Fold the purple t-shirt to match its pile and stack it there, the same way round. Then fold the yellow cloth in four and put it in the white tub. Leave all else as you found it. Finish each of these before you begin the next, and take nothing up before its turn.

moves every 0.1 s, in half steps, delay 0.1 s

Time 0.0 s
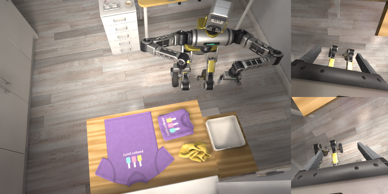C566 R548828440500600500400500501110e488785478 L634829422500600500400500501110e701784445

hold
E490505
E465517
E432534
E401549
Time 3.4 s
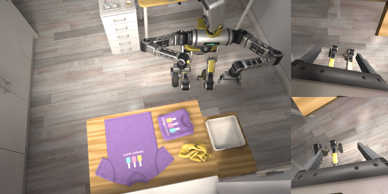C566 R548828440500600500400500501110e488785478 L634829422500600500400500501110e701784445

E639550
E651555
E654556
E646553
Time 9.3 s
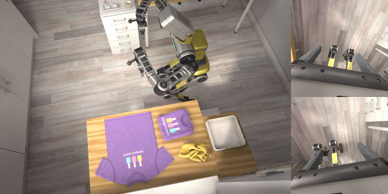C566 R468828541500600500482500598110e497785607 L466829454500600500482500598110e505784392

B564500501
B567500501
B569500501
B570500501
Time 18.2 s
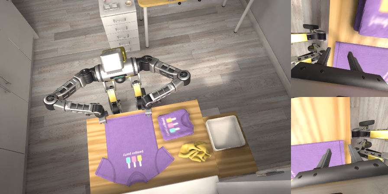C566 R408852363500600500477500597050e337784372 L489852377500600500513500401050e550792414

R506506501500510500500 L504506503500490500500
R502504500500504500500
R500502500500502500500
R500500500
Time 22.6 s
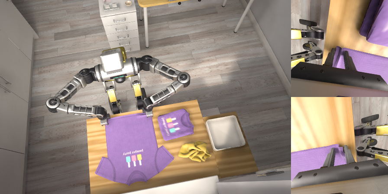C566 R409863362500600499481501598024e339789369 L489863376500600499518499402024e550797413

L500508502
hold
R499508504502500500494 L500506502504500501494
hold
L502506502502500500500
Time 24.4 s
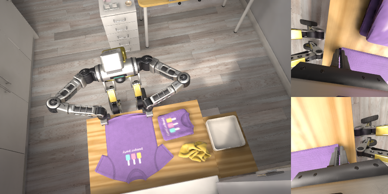C566 R409863362500600499481501598005e339789369 L489863376500600500518500402005e550797413

R498506502
L502506502502500500490
hold
hold
R500508502
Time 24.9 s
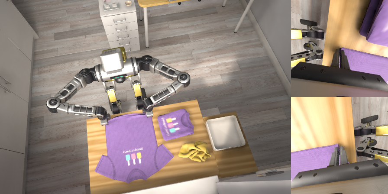C566 R409863362500600499481501598005e339789369 L489863376499600500518500402004e550797413

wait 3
R498506502
hold
hold
R500508502
hold
hold
R498506502
hold
hold
R500508502
hold
hold
R498506502
hold
hold
R500508502
hold
hold
R498506502
hold
hold
R500508502
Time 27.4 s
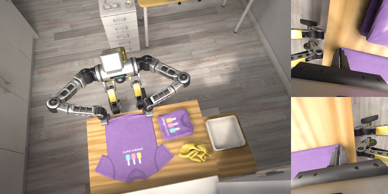C566 R409863362500600499481501598005e339789369 L489863376499600500518500402004e550797413

hold
hold
R498506502
hold
hold
hold
hold
R500508502
hold
hold
R498506502
hold
hold
hold
hold
hold
R500508502
hold
R498506502
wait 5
R498500500 L500500500500500500500
R499494496500502500500 L501492496
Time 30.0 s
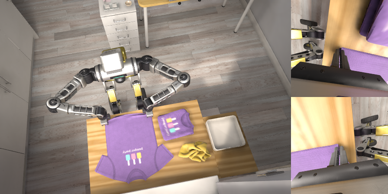C566 R409862362500600499481501598005e339789369 L489862376499600500518500402004e550797413

R500486490 L502484492498500498500
R500478488498500500500 L500476490496500497500
R501472486496500499500 L501472486496500499500
R499468484494500499500 L501468484494500499500
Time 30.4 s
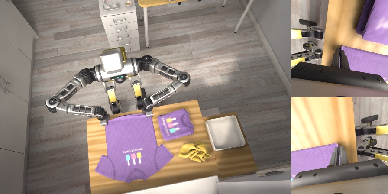C566 R409858360501600498482502598005e339787370 L489858374500600498518498402004e550795413

R500462480494500499500 L500462482494500499500
R499458477496500499500 L498458479494500499500
R497454473494502499500 L499454475494500499500
R498452471492502500500 L497450473492500498500
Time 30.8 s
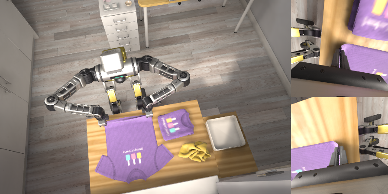C566 R408849354502600493483507598005e337784372 L489849369501600493518493402004e549791412

R498448471492500500500e500476508 L496444471490500498500
R497444467492500498500e498478510 L496444469492500498500
R495444466492500498500e496480511 L497444467490500498500
R493444464490500498500 L495444464488500498500
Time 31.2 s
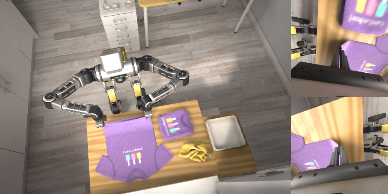C566 R408837347502599487483513598005e337780374 L488836362503599486518486403004e546786411

R494444460486500497500 L492444461486500497500
R491446455486500499500 L491446457486500497500e476468487
R489448453486500499500 L489446453486500497500
R487448454486500497500 L487448452486500497500
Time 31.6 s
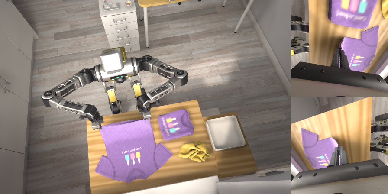C566 R406823337504597476483524596005e336777376 L486823352505597476517475405004e542780408

R485448454486500497500 L487448454486500497500
R487446456486500499500 L487446456486500497500
R488446461486500499500 L488446461486500499500
R487446467486500497500 L487446467486500499500
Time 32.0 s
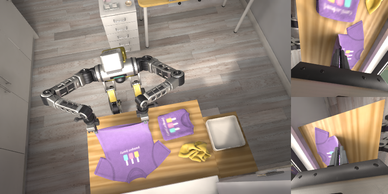C566 R403813329506594468483533593005e336775377 L484812343506594468517467407004e536775405

R487444475486500497500e498484512 L487444475484500497500
R490442481486500499500e499480514 L489442483484500497500
R492440490484500499500e497482514 L491440492484500497500
R492438498482500496500 L492438498482500498500
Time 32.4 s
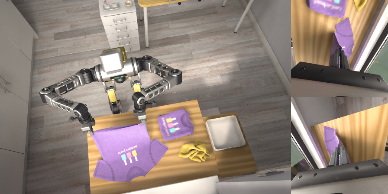C566 R401800324508590458484543589005e335771380 L481800339508590457516457411004e532769405

R491434504480502496500 L491434504480500498500
R491432506482502498500 L491432506480500496500
R492430507482500498500 L490430508482500496500
R492430509480500496500 L492430509482500496500
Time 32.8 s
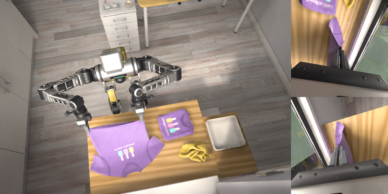C566 R399785325509583446486555582005e334768383 L479785340510583445514444418004e530763408

R491430512480500496500 L492430511480500496500
R493432513482500498500e496482522 L493430515480500498500e493468525
R493434513482500498500e497480522 L494434517480500498500
R494436517482500498500 L494438517480500496500
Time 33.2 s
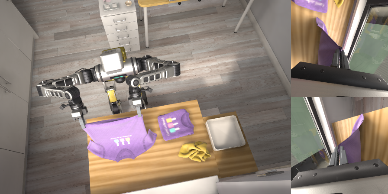C566 R397768329512573433487568572005e333765388 L478768344512573432513431429004e529757413

R494442517482500496500 L494444517482500496500
R496448520484500497500 L494448519484500497500
R495452525488500498500 L497452526488500498500
R495452532490500498500 L495454532490500498500
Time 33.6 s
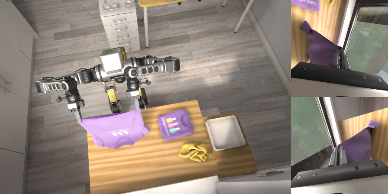C566 R396757334513565426489576565005e332762391 L476757349514565425511424436004e528753417

R494454538492500498500 L494454540492500500500
R493458543492500500500 L493456543492500498500
R492460547492500500500 L492460547492500498500
R492464549492500498500 L490466549492500498500
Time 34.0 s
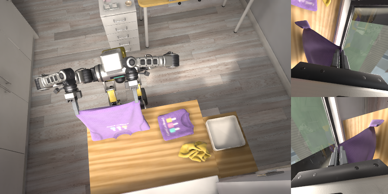C566 R394749342514561422489579560005e331760395 L475748357514561422510421440004e527749422

R492470547494500499500e495488525 L492470547494500499500
R492474547494500499500 L492472547494500499500
R493476545494500499500 L493476545494500499500
R493478542496500499500 L493480542494500499500
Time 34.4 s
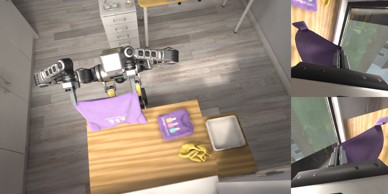C566 R393743353515557419490582556005e330758400 L473742368515557419509418444004e526746427

R494482538496500499500 L492482537
R495486534496500499500 L495484536496498499500
R493488531 L494488529
R495490525498500500500 L495490525496500499500
